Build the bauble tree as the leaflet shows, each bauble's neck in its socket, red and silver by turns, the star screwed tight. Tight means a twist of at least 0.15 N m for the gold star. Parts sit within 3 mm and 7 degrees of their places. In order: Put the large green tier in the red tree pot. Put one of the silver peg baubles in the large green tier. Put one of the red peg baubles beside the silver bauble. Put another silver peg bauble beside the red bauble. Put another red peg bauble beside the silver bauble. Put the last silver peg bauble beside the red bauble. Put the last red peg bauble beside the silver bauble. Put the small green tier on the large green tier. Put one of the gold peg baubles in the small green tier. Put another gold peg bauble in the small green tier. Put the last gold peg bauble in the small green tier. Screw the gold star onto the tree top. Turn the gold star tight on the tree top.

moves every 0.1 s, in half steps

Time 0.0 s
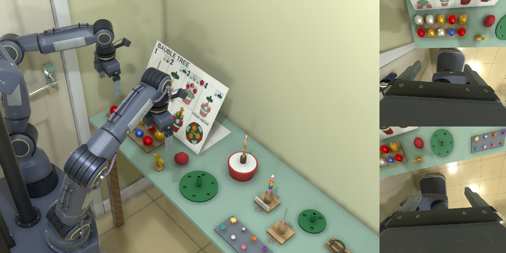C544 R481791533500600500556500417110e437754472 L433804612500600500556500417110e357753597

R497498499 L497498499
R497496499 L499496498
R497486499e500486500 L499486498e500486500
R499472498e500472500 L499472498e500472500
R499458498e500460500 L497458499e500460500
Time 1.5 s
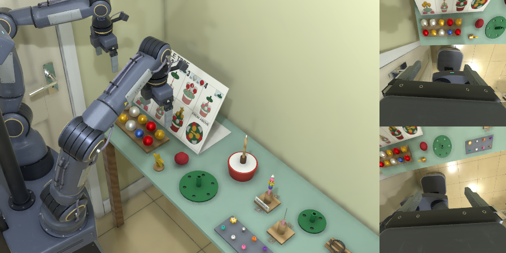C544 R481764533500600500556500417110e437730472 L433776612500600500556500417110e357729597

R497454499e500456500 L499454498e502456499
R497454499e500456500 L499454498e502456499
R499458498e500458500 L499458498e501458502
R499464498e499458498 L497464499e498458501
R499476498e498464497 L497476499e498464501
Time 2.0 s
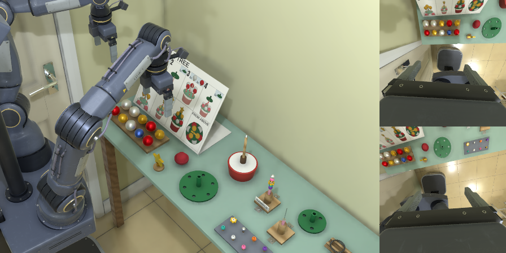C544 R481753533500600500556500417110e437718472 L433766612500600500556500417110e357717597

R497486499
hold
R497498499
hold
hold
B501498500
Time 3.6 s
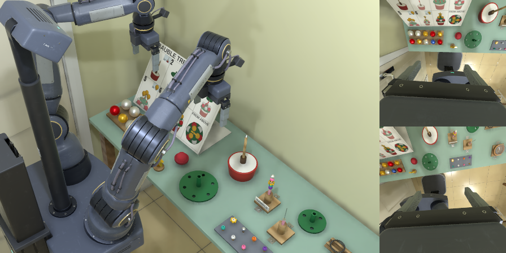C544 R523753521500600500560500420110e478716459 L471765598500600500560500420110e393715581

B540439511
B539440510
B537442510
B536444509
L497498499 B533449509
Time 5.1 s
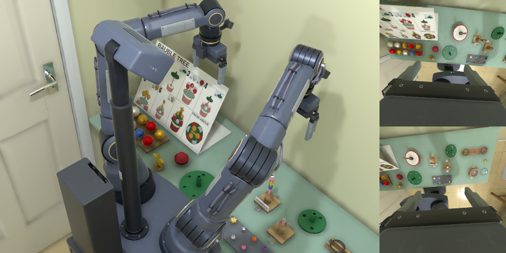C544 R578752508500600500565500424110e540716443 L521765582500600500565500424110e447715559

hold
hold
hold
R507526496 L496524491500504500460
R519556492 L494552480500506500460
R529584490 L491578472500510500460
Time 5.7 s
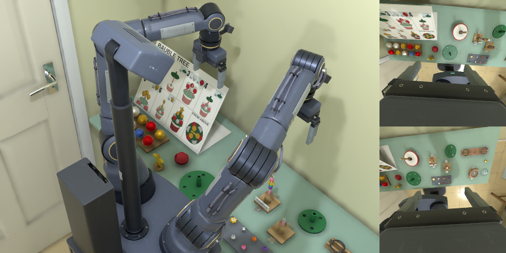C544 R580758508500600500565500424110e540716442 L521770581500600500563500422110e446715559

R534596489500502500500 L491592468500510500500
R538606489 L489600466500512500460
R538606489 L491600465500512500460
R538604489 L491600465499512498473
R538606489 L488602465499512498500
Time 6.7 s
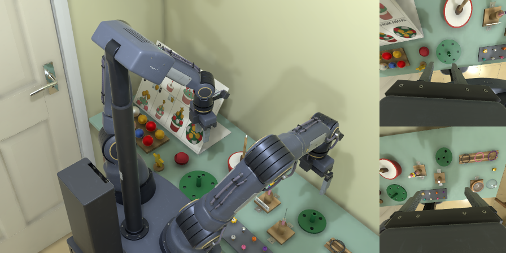C544 R598808503500600500563500423110e551720448 L517823564500600500545500411045e455716562

R503514498 L489602462500510500500
L489594462500508500500
L490588463499506498500
L492572474
L493558483
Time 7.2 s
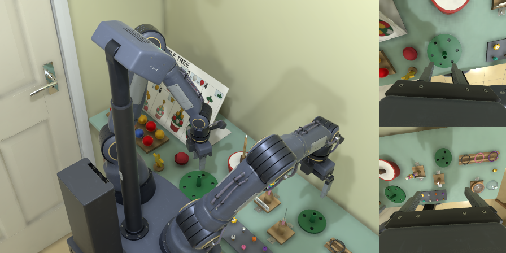C544 R599810503500600500563500423110e552720448 L515847555500600500539500408045e475721564

L497532492
L498514497
hold
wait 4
R497498499 L497498499
hold
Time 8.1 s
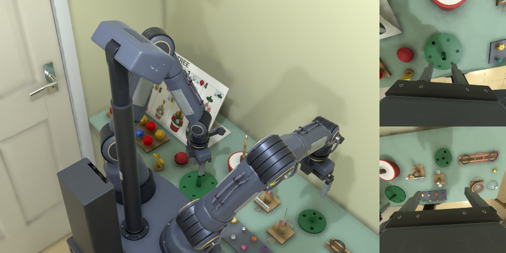C544 R599810503500600500563500423110e551720448 L515851554500600500539500408045e480723563

hold
hold
L499518498500500500491
L502536499
L503548498
R497498499 L503550498
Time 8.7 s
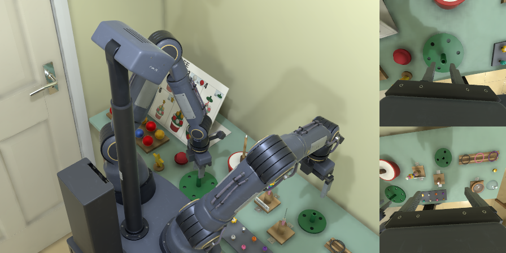C544 R599810503500600500563500423110e551720448 L515858553500600500539500408036e487726563

L499544498
L497534499
L497522499
L497510499
hold
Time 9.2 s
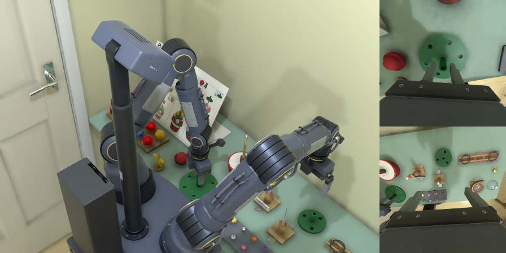C544 R599810503500600500563500423110e551720448 L515866553500600500539500408036e496732561

L497500499
hold
hold
L500498500500500500464
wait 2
L497500499
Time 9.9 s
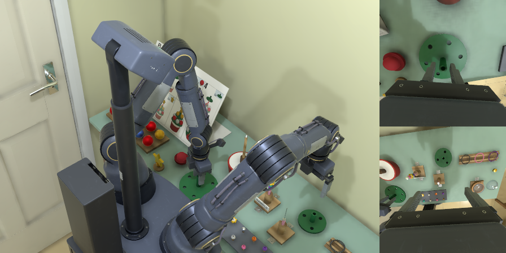C544 R599810503500600500563500423110e551720448 L516866553500600500539500408036e496732561

hold
hold
hold
hold
L497484499
L497458499
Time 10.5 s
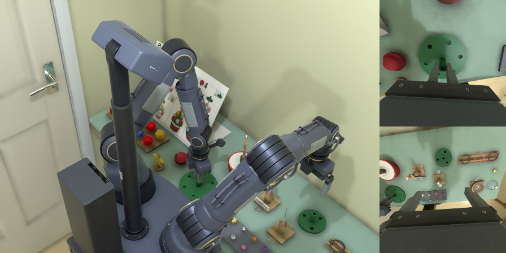C544 R599810503500600500563500423110e551720448 L515865553500600500539500408018e495731561

L500432500
L503418501
L510408501
L518396502
L523392502
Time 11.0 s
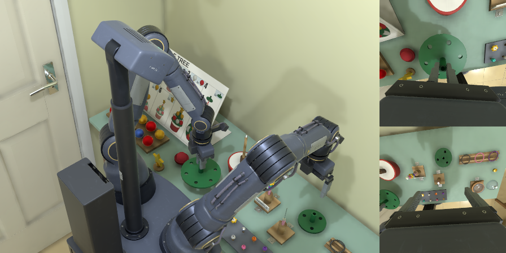C544 R599810503500600500563500423110e551720448 L518844554500600500539500408018e474721563

L526388502
L526390502
L531392503
L548404511500498500500
L570434523
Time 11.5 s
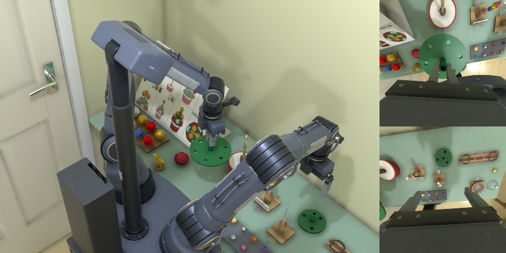C544 R598810503500600500563500423110e551720448 L526816555500600500539500408018e459716560

L590460538
L598478550
L594488555
L587490555
L574498546
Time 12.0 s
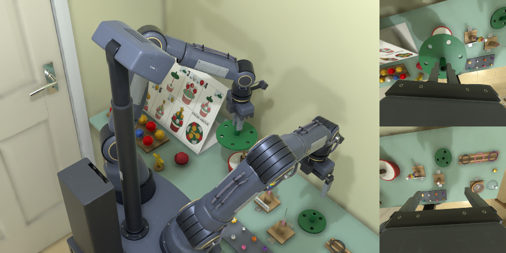C544 R599810503500600500563500423110e551720448 L550809567499600499540500408018e477722564

L554512534
L529518519
L510510508
hold
L497500499
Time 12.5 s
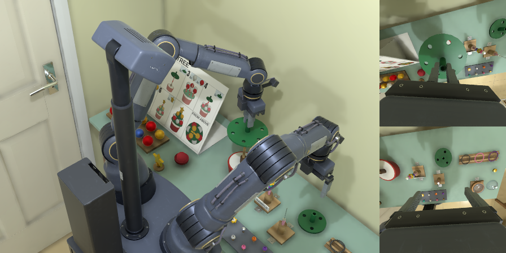C544 R599810503500600500563500423110e551720448 L558812572500600500540500408018e484726566

hold
hold
hold
hold
L496508498
L494520499
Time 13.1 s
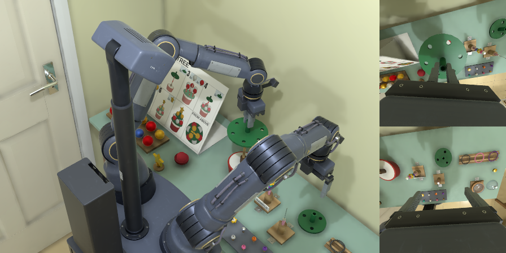C544 R599810503500600500563500423110e551720448 L558813572500600500540500408018e484727566

L496526501
L497524499
L497524499
L497522499
L497514499
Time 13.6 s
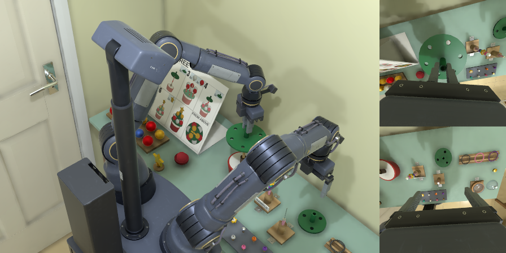C544 R599810503500600500563500423110e551720448 L558819572500600500540500408018e486728567

hold
hold
hold
L497516499
L497538499
L497558499
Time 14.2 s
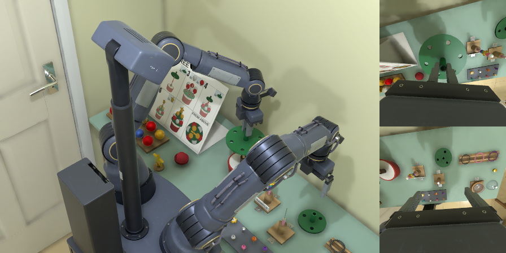C544 R599810503500600500563500423110e551720448 L558824572500600500540500408017e488729567

L497564499
L497568499
L498562501
L498552501
L499538498
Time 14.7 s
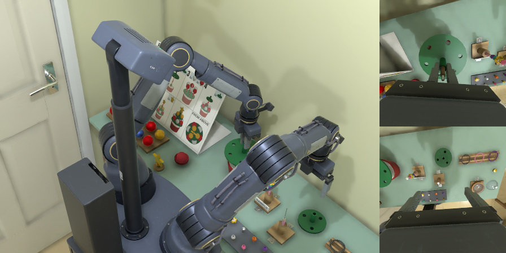C544 R599810503500600500563500423110e551720448 L558840572500600500540500408017e495735569

L497526499
L497520499
L498510501
hold
hold
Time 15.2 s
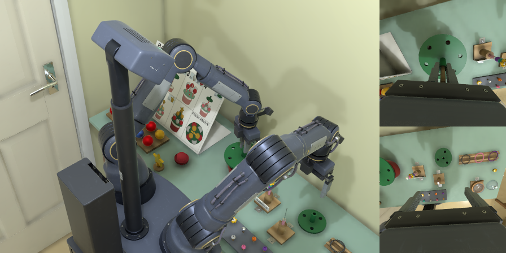C544 R599810503500600500563500423110e551720448 L558845572500600500540500408017e496737570

hold
L497504499500500500538
hold
hold
hold
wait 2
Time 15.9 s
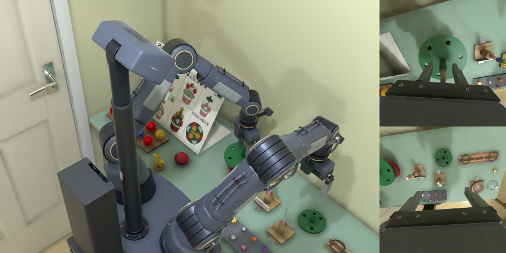C544 R599810503500600500563500423110e551720448 L558845572500600500539500408055e497737570

hold
hold
L499484498
L500460500
L500442500
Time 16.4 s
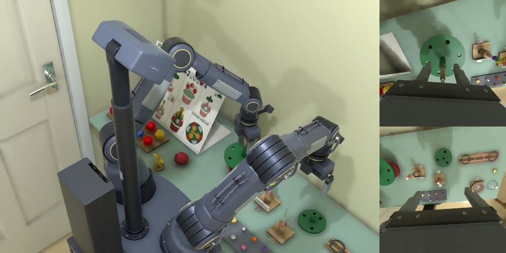C544 R599810503500600500563500423110e551720448 L558840572500600500540500408055e495735569

L497434499
L489432502502498499500
L477430506502494499500
L453444512500488500500
L427464520502482499500
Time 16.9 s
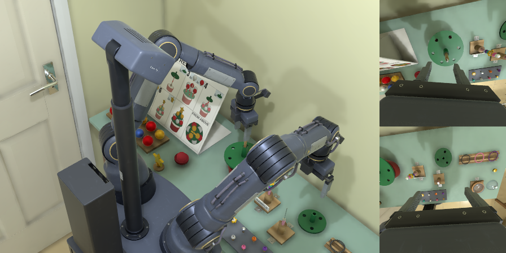C544 R599810503500600500563500423110e551720448 L551825574501600500545500411055e485728567

L402486527502478499500
L392502529502476496500
L389510531502474496500
L389510531503472498500
L389510531502472499500
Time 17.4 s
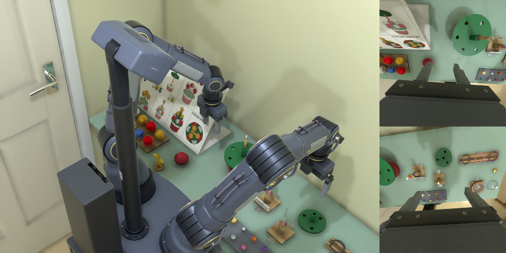C544 R599810503500600500563500423110e551720448 L524826581503600503564501423055e464719566

L390510533502474499500
L391510535503474498500
L394510540503474498500
L393512545503472498500
L395512548503472498500
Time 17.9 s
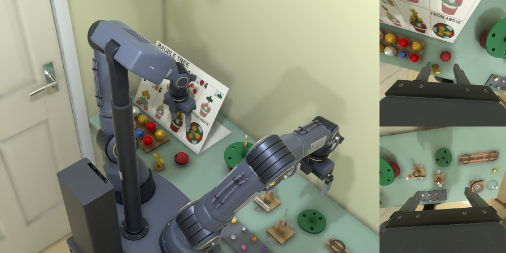C544 R598810503500600500563500423110e551720448 L496829592505600506581500441055e445716562

L397512552503474498500
L399510558503474501500
L401510561503472501500
L402510563504472499500
L404514562504474499500
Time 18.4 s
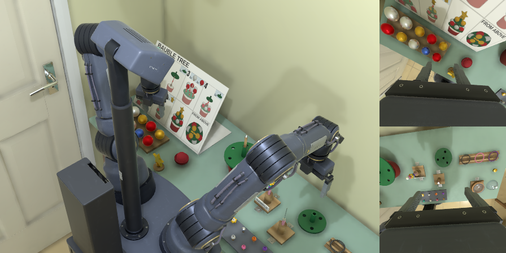C544 R598810503500600500563500423110e551720448 L471832607504599510593500462055e435716560

L404516562504474499500
L406524561504474499500
L410536560504478499500
L420554553503482501500
L440572540503490501500
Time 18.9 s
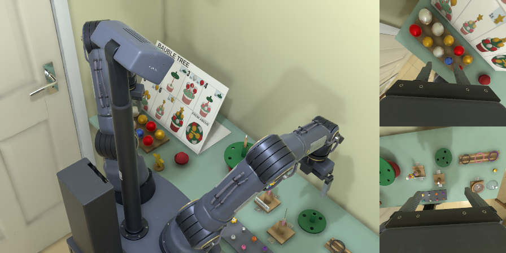C544 R598810503500600500563500423110e551720448 L448842622502599513598500481055e438719568

L462578526502496499500
L478570514502498499500
L490548507
L498524501
hold
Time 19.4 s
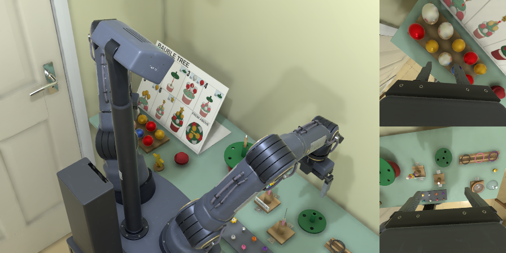C544 R598810503500600500563500423110e551720448 L444855625503599514598500482055e441727582

hold
L499498498
L499500498
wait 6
L501498497
hold
hold
hold
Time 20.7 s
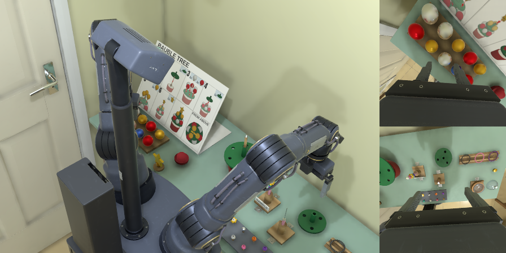C544 R598810503500600500563500423110e551720448 L445855625503599514598500482055e441727582

L503516498
L509536499
L511548502
L508548504
L502544503
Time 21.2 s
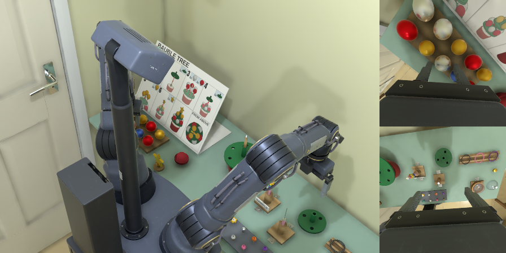C544 R598810503500600500563500423110e551720448 L447866626503599514598500482055e443733590

L499536503
L499522503
L500508500
hold
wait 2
L499500498500500500460
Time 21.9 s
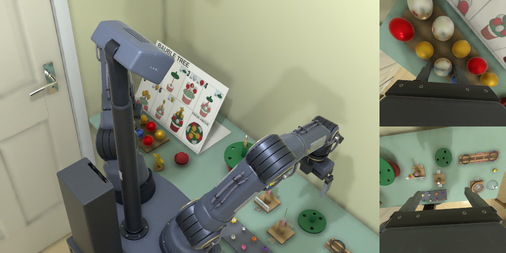C544 R598810503500600500563500423110e551720448 L447870626503599514598500482055e443737594

L499500498500500500460
L500498500500500500460
hold
L499498498500500500460
L501498497500500500490
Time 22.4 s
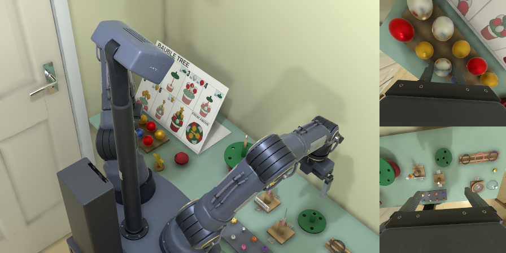C544 R598810503500600500563500423110e551720448 L447870626503599513598500482044e443737594

L501484497500500500490
L501458497500500500490
L506432494500502500500
L514414488500508500500
L524404482500514500500
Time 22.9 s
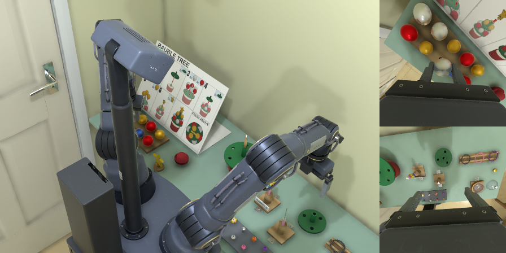C544 R598810503500600500563500423110e551720448 L449855625503599514598500478044e443729584

L535398477500516500500
L547402469500518500500
L558412461500520500500
L570428453500520500500
L580448447498520501500
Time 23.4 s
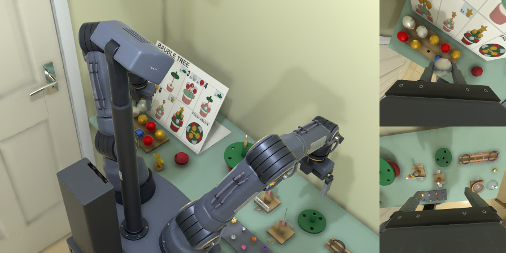C544 R598810503500600500563500423110e551720448 L464833616505599514593500462044e437717563

L588468441498520501500
L598482437500520500500
L599492436499518498500
L598496437499516498500
L595500437499516498500
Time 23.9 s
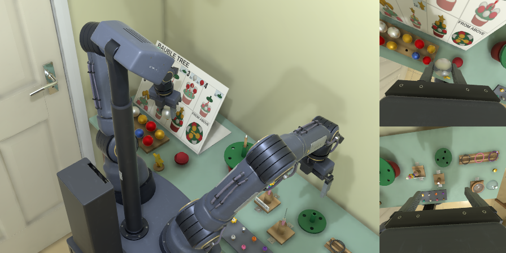C544 R599810503500600500563500423110e551720448 L489830600507599512585500448044e439716560

L596500435499516498500
L596498435499516498500
L598498437500516500500
L595500437500518500500
L594500439499518498500
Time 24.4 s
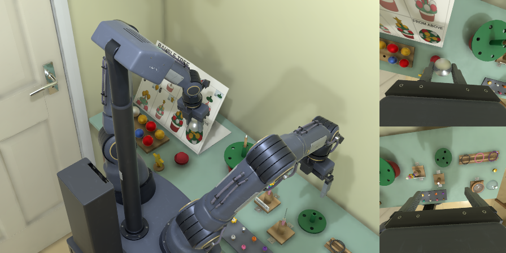C544 R599810503500600500563500423110e551720448 L514830584508599511576501436044e454716562

L594498439499516498500e564510503
L593498438499516498500e568512500
L595498437501516497500e572514495
L595498437501516497500
L591500442500516500500
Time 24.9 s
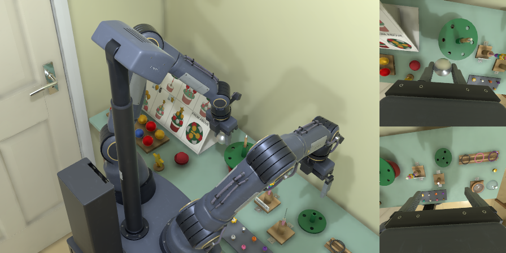C544 R599810503500600500563500423110e551720448 L539830568510599509567500425044e472719561

L589500443500516500500
L571508452499512498500
L550516464499510498500
L527518482
L510512493
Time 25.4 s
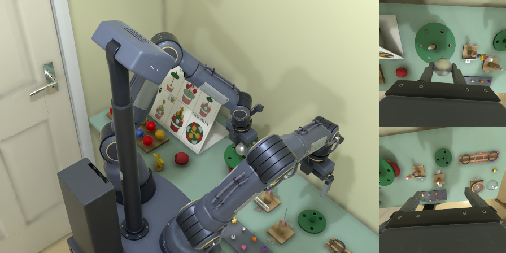C544 R599810503500600500563500423110e551720448 L554833559511599508560500420044e487724558

hold
hold
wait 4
L496500501
hold
hold
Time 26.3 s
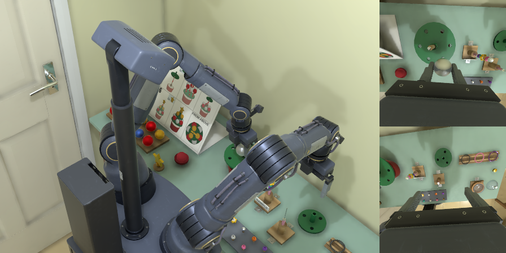C544 R599810503500600500563500423110e551720448 L554834559511599508560500420044e487725558

L498498501
hold
L497502499
L497524499
L499546498
L499558498
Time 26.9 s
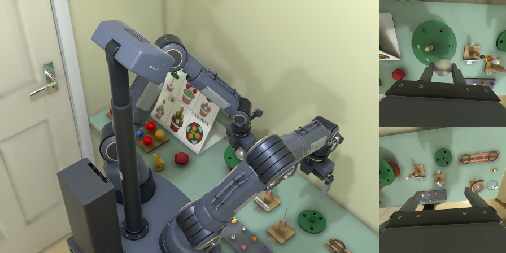C544 R599810503500600500563500423110e551720448 L554840559511599508560500420044e490726559

L499554498
L497540499
L498528501
L498520501
L497516499
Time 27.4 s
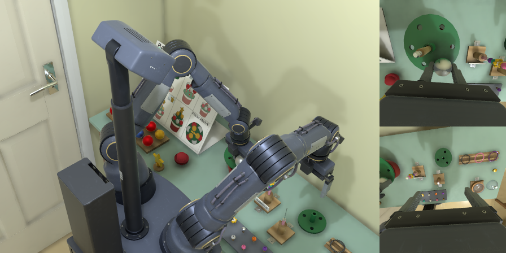C544 R599810503500600500563500423110e551720448 L554849559511599508560500420044e497731558

L497510499
hold
hold
L497500499500500500512
hold
hold
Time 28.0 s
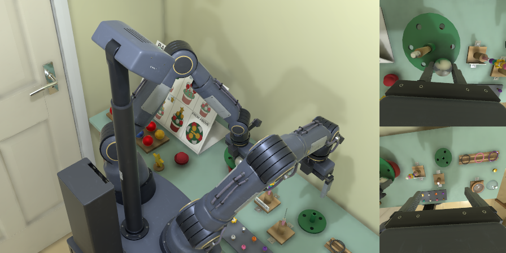C544 R599810503500600500563500423110e551720448 L554850559511599508560500420051e497731558

hold
L497494499
L494474499
L491450497
L486432497500502500500
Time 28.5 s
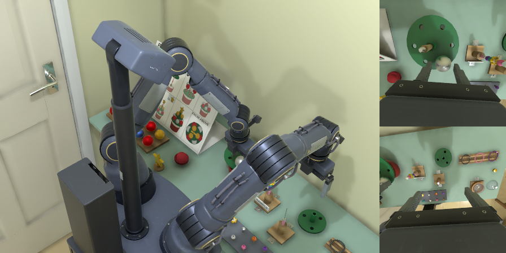C544 R599810503500600500563500423110e551720448 L553843559511599508560500420056e494729558

L476428504500506500500
L447450521500514500500
L417474541500520500500
L399492551500522500500
R497498499 L396498553500524500500
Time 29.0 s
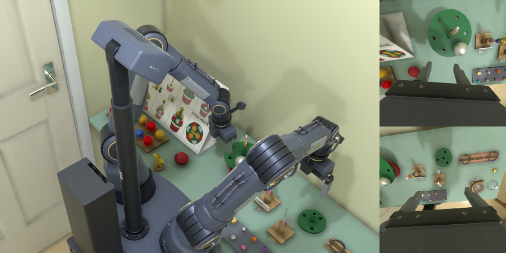C544 R599810503500600500563500423110e551720448 L535835567513599506547500412056e475721563

L397498552500524500500
L397498552500522500500
L397500552501522502500
L399500551501522502500
L399498551501522502500
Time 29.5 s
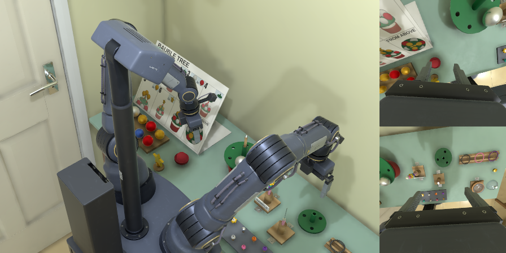C544 R599810503500600500563500423110e551720448 L509835581514599504528500404056e452718567

L397498552500522500500
L397500552500524500500
L397500552501524502500
L396502550501524502500
L401508550501522502500
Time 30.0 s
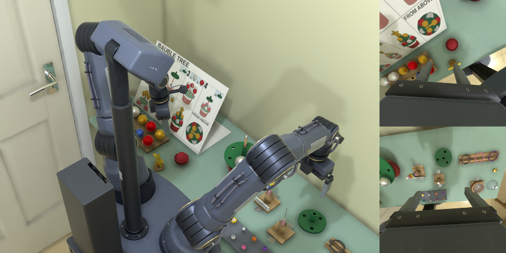C544 R599810503500600500563500423110e551720448 L483835594514599501508500400056e436717562

L401522550500522500500
L407538548500520500500
L426560537501516502500
L447578526501510502500
L473576513
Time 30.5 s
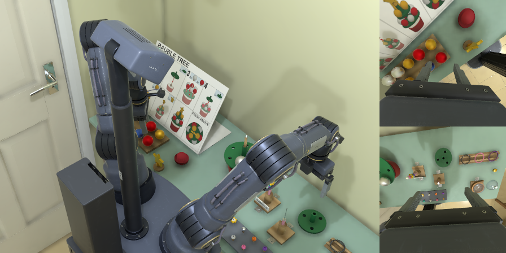C544 R599810503500600500563500423110e552720448 L464849603514599498495499400056e436721571

L487560506503502501500
L496536501
L499512498
L499502498
hold
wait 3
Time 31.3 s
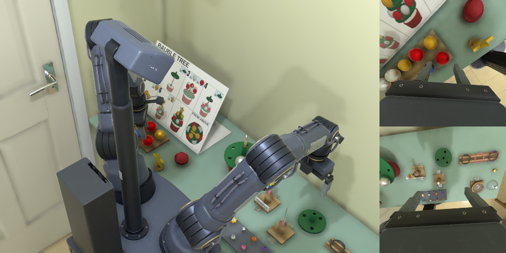C544 R598810503500600500563500423110e551720448 L463856604514599499494500400056e438726580

L501498497
hold
hold
hold
L506526501
L511554502
